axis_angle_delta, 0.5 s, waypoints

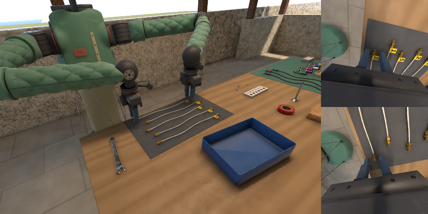R 669 81 828, 0 0 -100, 100 5 0, 30. L 654 396 829, 0 0 -100, 100 5 0, 30. Camera 1228 -63 1232, -75 37 -54, 47 88 -5

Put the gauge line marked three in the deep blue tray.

right position: 0.0 0.0 -1.1; rotation: 0.41 -0.91 -0.10 0.2; gripper: 0.0
left position: -0.1 -0.1 -1.2; rotation: -0.17 -0.98 0.11 0.1; gripper: 0.0
